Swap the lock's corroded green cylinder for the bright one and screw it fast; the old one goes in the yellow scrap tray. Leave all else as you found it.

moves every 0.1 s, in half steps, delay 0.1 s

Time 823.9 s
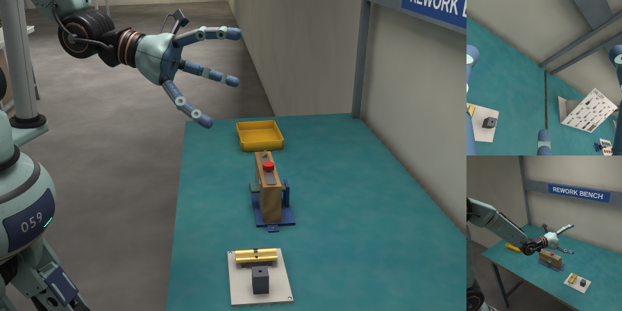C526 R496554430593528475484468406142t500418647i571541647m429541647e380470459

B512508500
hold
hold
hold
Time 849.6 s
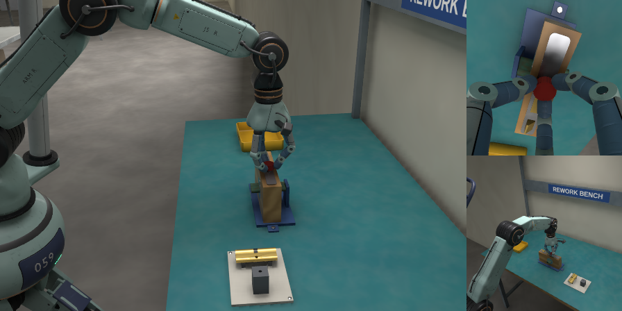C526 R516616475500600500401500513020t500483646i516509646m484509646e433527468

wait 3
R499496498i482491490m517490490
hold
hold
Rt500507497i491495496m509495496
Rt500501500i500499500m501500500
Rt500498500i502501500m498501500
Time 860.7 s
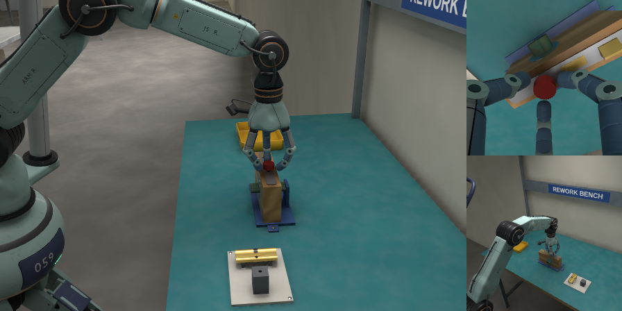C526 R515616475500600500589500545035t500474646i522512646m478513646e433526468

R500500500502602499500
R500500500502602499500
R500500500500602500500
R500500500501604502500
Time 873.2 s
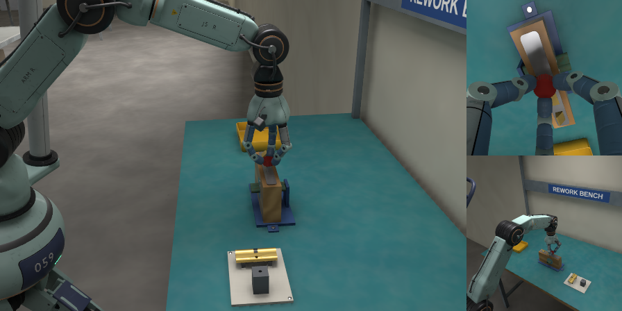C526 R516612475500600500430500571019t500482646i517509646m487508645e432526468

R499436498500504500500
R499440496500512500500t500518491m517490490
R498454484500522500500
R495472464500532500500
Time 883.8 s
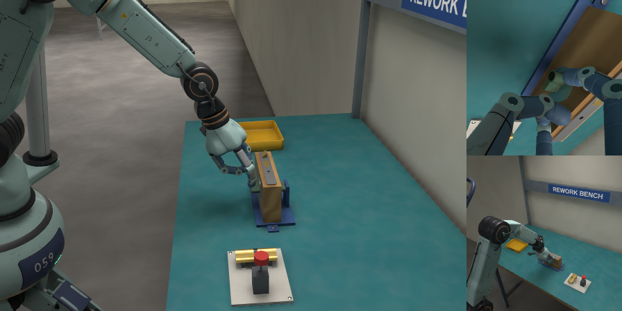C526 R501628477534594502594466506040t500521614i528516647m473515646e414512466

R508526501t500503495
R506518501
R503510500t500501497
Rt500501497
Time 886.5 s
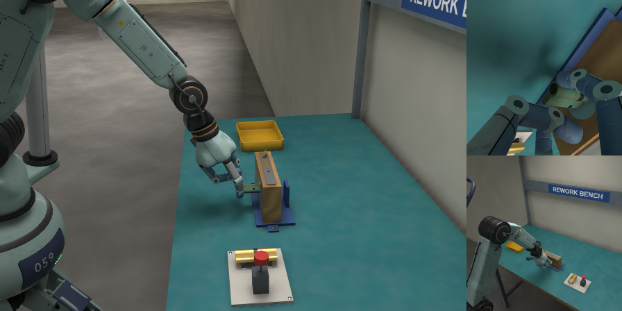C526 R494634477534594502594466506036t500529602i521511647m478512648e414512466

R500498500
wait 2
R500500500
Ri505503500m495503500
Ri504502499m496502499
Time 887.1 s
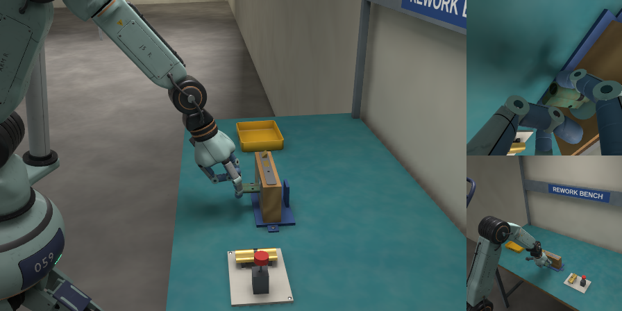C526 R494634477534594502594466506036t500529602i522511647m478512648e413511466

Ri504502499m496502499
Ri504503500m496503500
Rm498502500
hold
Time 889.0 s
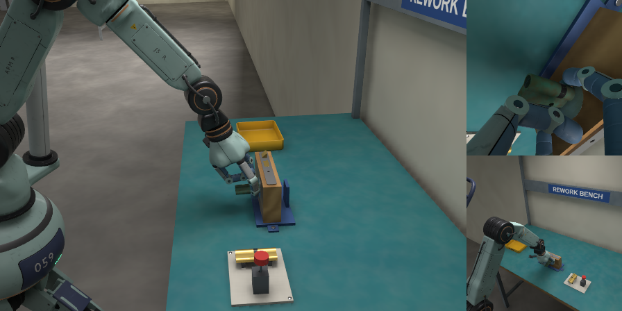C526 R502634477534594502594466506045t500528602i528516647m472515647e419515466

hold
Ri494497500m506497500
Ri495498500m506497499
Ri495498499m508496498
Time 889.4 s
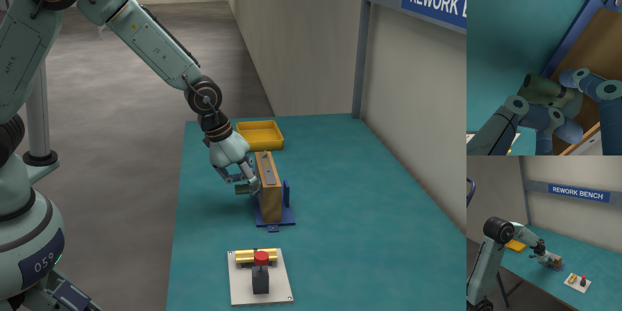C526 R502634477534594502594466506038t500529602i523513647m477513648e419515466

Ri493497498m509496497
Ri491497498m510497497
Ri491498497m511498496
Ri489499496m511500496
Rm512501496
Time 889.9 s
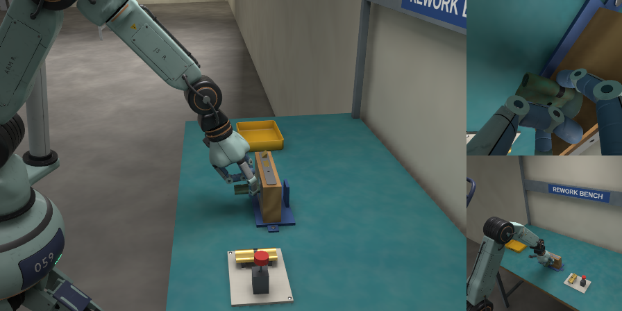C526 R502634477534594502594466506036t500529602i522511647m478511647e419515466

hold
hold
hold
R500498500
R498496501
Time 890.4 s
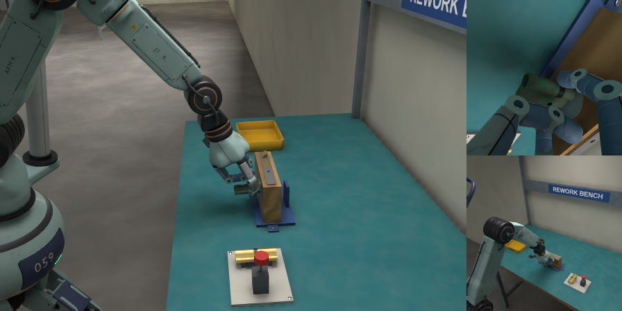C526 R502634477534594502594466506036t500528602i522511647m478512647e419515466

R489496499
R479498499
R472498499
R469498499
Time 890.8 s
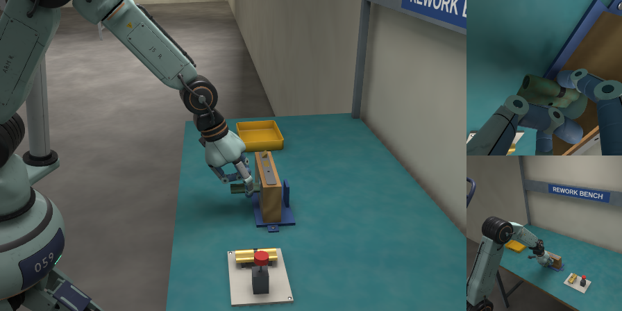C526 R498634477534594502594466506036t500529602i522512647m478512647e416513466

R472498499
R476500498
R484500499
hold
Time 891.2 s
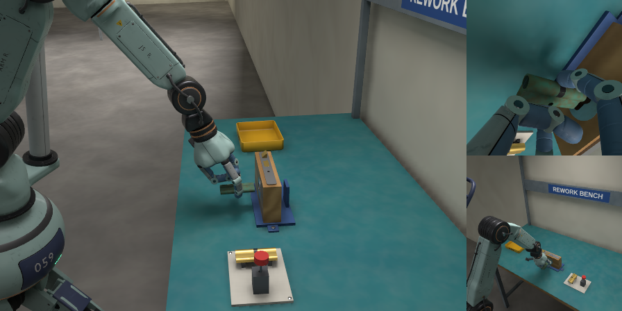C526 R493634477534594502594466506036t500529602i522511647m479513647e413511466

hold
hold
R499482498
R497464500
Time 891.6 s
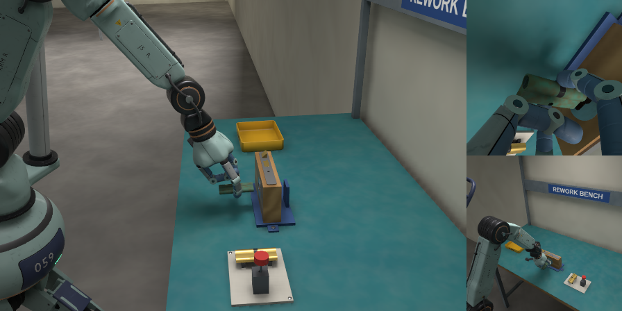C526 R493633477534594502594466506036t500529602i522511647m479513647e413511466

R494444499
R495430504500498500500
R498420514500492500500
R502420529500490500500
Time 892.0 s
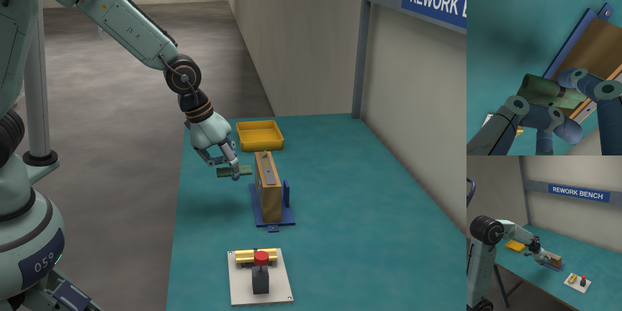C526 R492620477534594503594466508036t500529602i522511647m479513647e405507465

R509444558500488500500
R517472588500486500500
R522492601500486500500
R525500605500486500500
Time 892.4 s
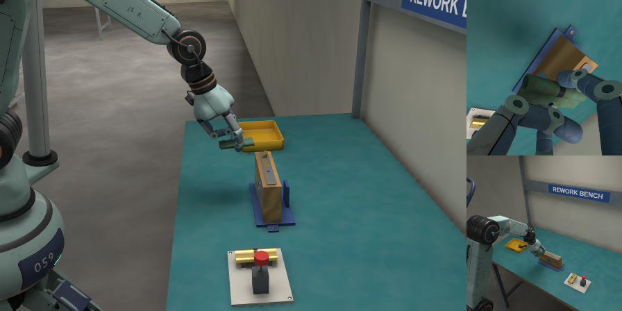C526 R495610492534594506592466517036t500529602i522511647m479513647e401505467

R523502606500486500500
R523504606502486499500
R522504604502486499500
R522502604502488499500
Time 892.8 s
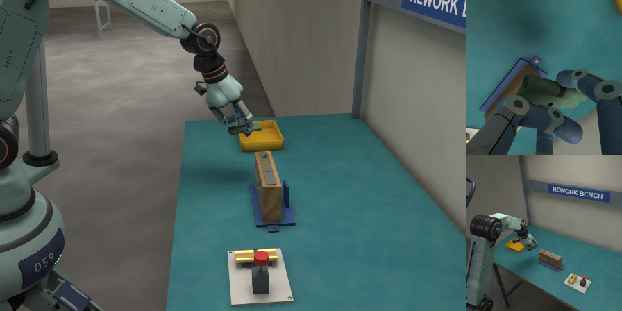C526 R500611515533594509590466526036t500529602i522511647m479513647e410509474

R523502603502488499500
R523504603502486499500
R522504604502486499500
R522504604500486500500
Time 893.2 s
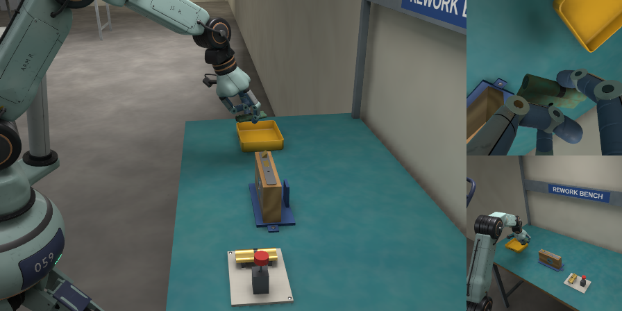C526 R505612538532594512587466535036t500528602i522511647m479513647e418516485

R525502605500486500500
R525504605502486499500
R522508601502486499500
R520516595502486499500
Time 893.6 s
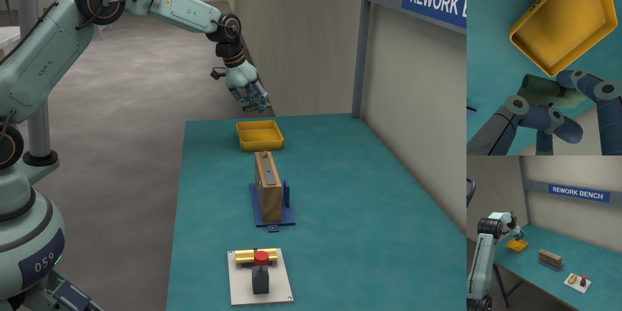C526 R510613561530594515583466544036t500529602i522511647m479513647e425526498

R517534575502488499500
R513550553502490499500
R507560530502492499500
R501558512502492499500
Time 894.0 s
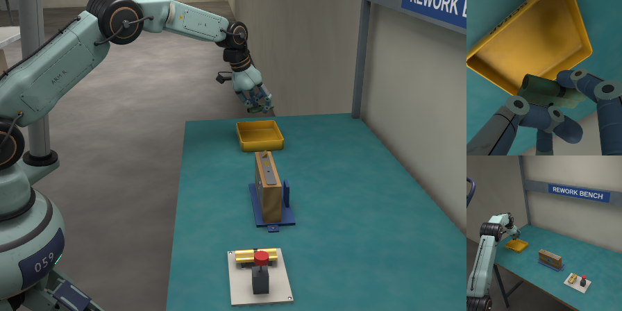C526 R514623576529594518579466551036t500529602i522511647m479513647e432541510

R501548502
R502534499502498499500
R499518498
R499504498
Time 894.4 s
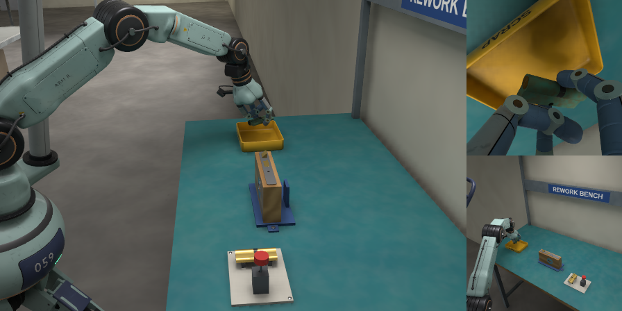C526 R514631576529594519578466553036t500529602i522511647m479513647e434543511

hold
hold
R500514500501500502500
R500532500502500503500
R500544500501500504500
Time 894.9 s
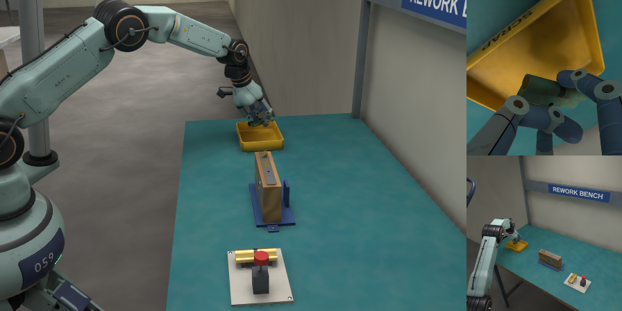C526 R513633576528594519578466553036t500529602i522511647m479513647e434544511

R499544498501500504500
R497538500
R500524500
R500512500
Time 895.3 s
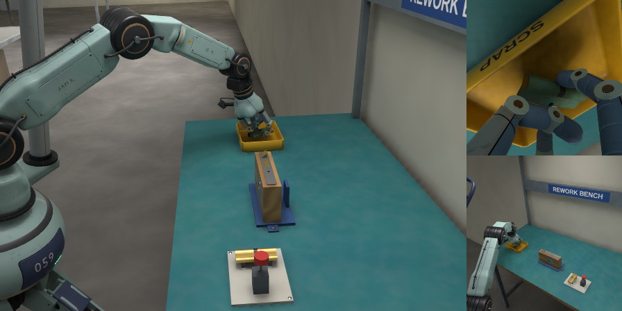C526 R513642576526595520579468552036t500528602i522511647m479513647e436548512

hold
hold
Ri505503500m495503500
hold
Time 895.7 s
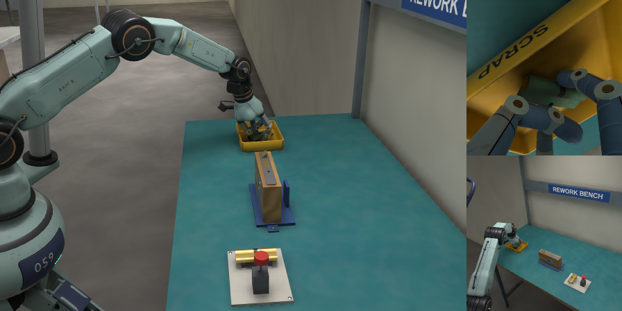C526 R513644576526595520579467552037t500529602i522511647m479513647e437549512

Ri504502499m496502499
Ri504502500m496502500
Ri502502500m498501500
hold
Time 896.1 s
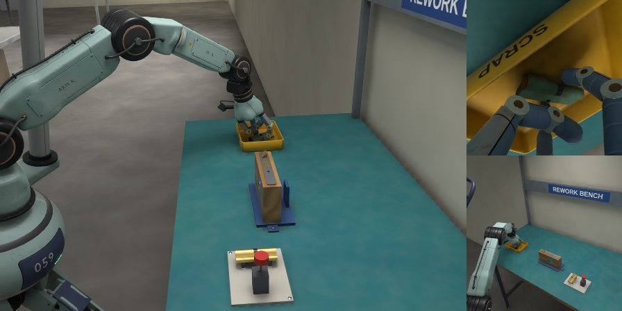C526 R513643576526594520579467552045t500529602i528515647m473516647e437549512

Ri500501500
hold
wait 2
R500484500
R500466500
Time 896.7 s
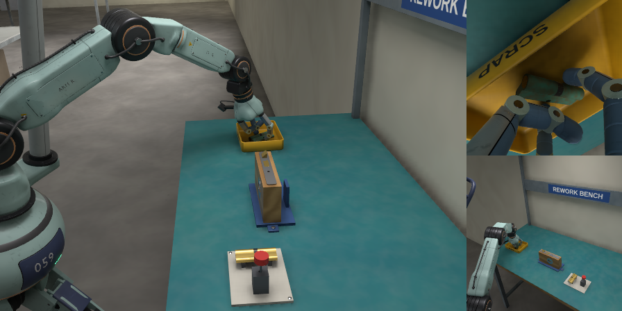C526 R513643576526595520579467552045t500528602i528516647m473516647e437549512

R500446500
R500430500
R499418498500504500500
R497414492500508500500
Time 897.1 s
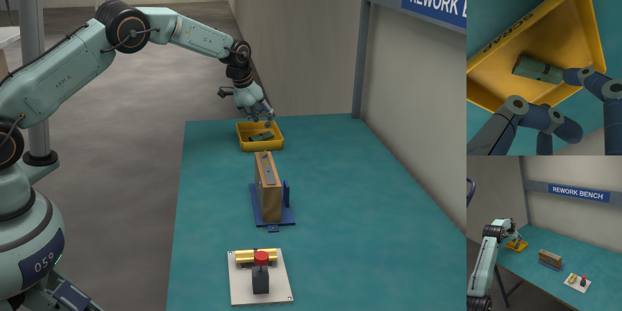C526 R513630576526594520579467552046t500529602i528516647m473516647e434544510

R496416475500508500500
R496422455498508501500
R494444429498508501500
R492466410500508500500
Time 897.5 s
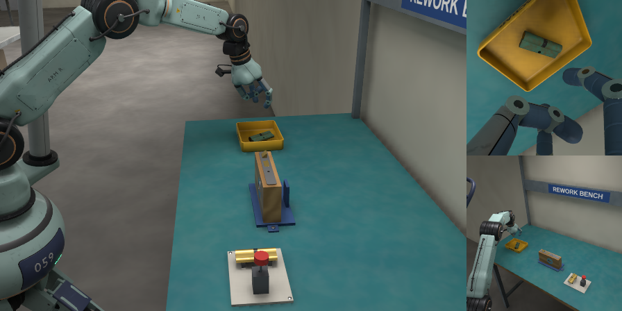C526 R512613569527594518582467547045t500529602i528516647m473516647e430535506

R491484399500508500500
R491494393498510501500
R491500393498510501500
R491502396499510498500
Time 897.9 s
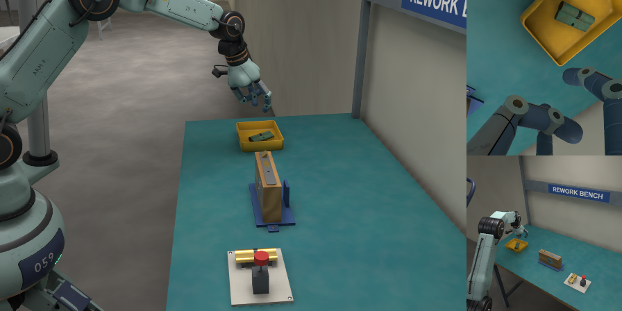C526 R510610547529594516585467541046t500529602i528516647m473516647e425523492

R490500394499508498500
R490500394498508501500
R491500393498510501500
R493500395498510501500
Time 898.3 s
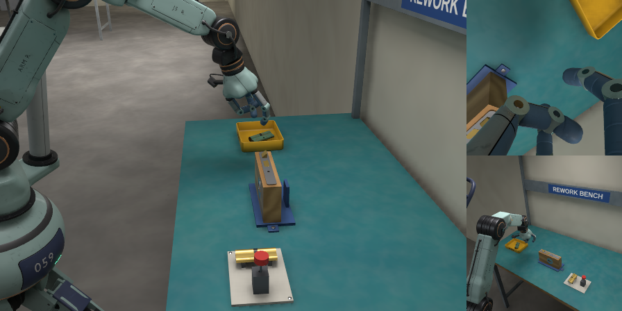C526 R508610524530594515587467536045t500529602i528516647m473516647e419516481

R490498394498510501500
R490500394497510500500
R491500393499508498500
R491500393500508500500
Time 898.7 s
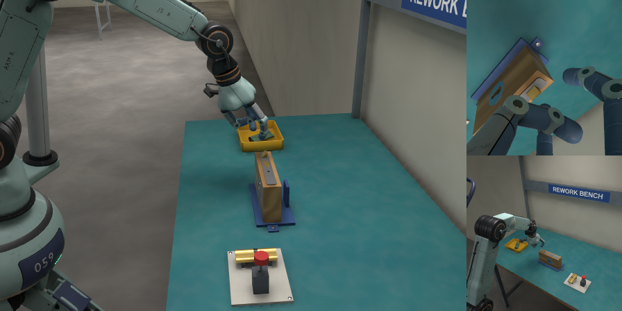C526 R506610500531594512589466530045t500529602i528516647m473516647e413511472

R491500393497510500500
R490500394497510500500
R490500394498510501500
R491500393500510500500
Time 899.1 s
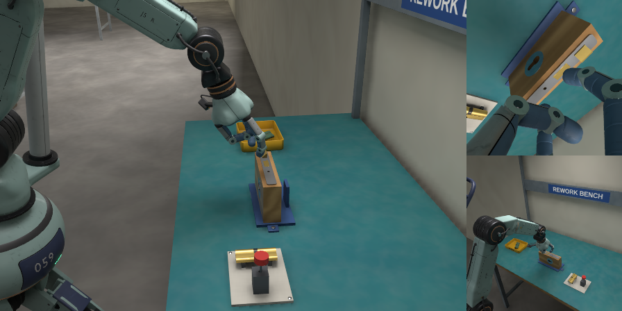C526 R504610477532594510591466524046t500529602i528516647m473516647e408508465

R491500393497508500500
R490500394497508500500
R490500394497510500500
R491500396500510500500
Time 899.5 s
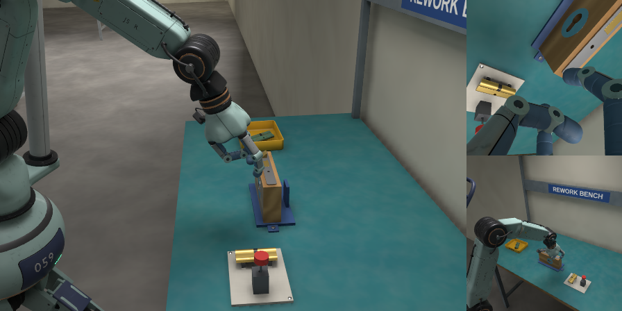C526 R502610451533594507592466517045t500528602i528516647m473516647e406508459

R491504396500510500500
R492512400497508500500
R492532420497508500500
R495550441497508500500
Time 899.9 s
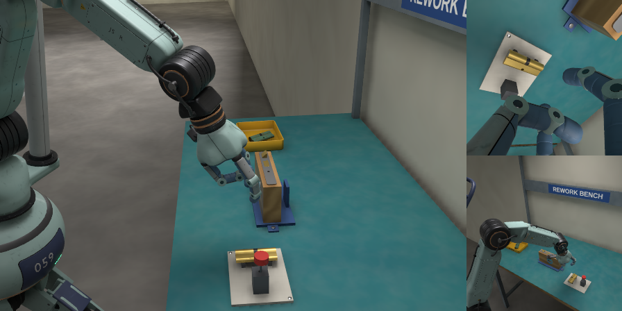C526 R500611432534594505593466512046t500529602i528516647m473516647e407509454

R499560466497508500500
R501562484500506500500
R499564496500506500500
R499560498
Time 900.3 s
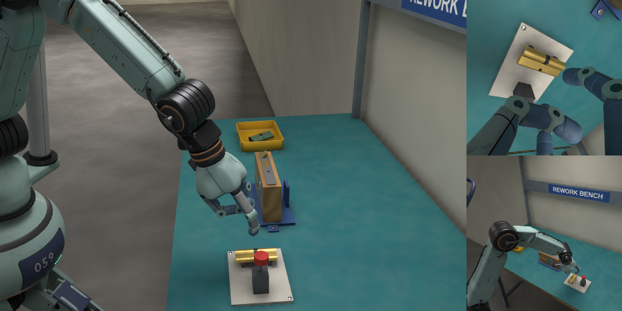C526 R499625425534594503594466507045t500529602i528516647m473516647e413513450

R500546500499502498500
R500534500
R498518501
R501506502
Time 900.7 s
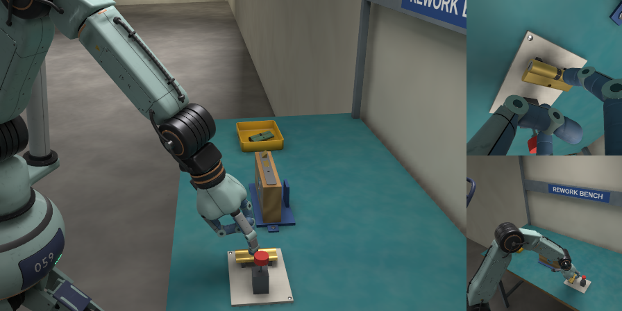C526 R499634425535594502594465506046t500529602i528516647m473516647e418516448

hold
R500500500
R500502500
R503512500
R508522501
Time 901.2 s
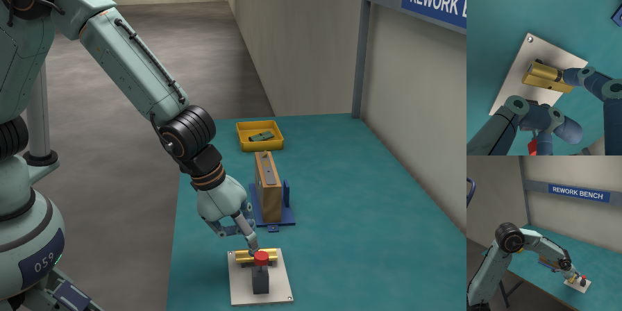C526 R499635425535594502594465506046t500529602i528516647m473516647e419517448

R511526501501500502500
R510526500
R507524500
R506520501
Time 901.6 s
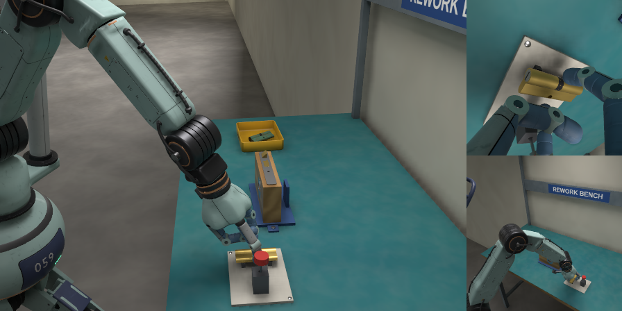C526 R501639425534594502594466505045t500528602i528516647m473516647e422520447

hold
hold
R500500500
hold
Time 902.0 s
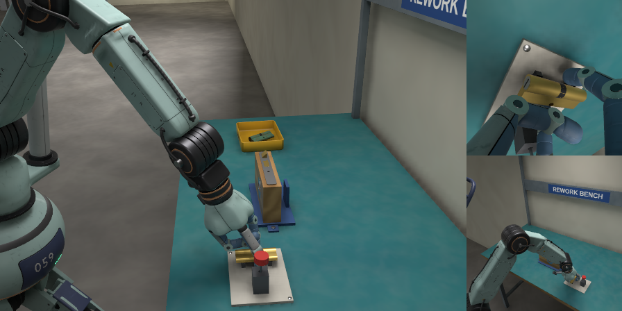C526 R502642425534594502594466505046t500529602i528516647m473516647e424521446

Ri495498500m505497500
hold
Ri495497500m505497500
Ri495497500m505497500
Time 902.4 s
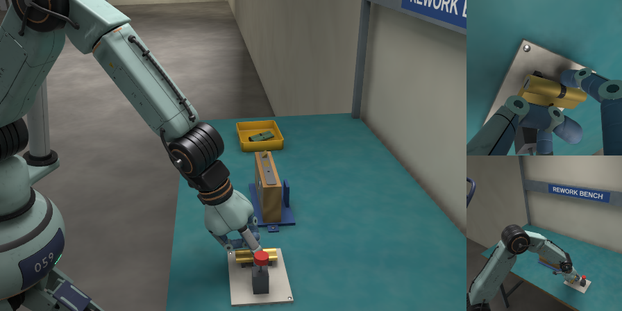C526 R502642425534594502594466505040t500529602i524514647m476514647e424521446

Ri495497499m505496499
Ri494497500m506496499
Ri494498499m508496497
Ri493498499m509496497
Ri491498497m510498496
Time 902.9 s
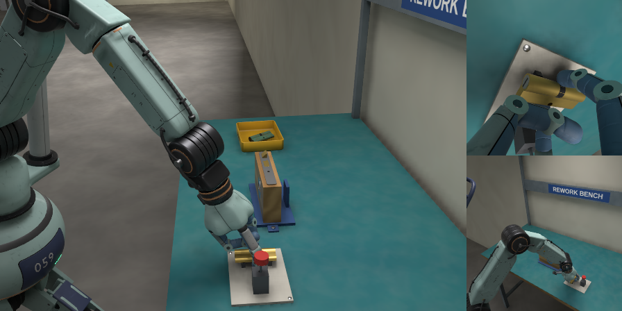C526 R502642425534594502594466505036t500529602i522512648m478511647e424521446

Ri489499496m511500496
Rm512501496
hold
hold
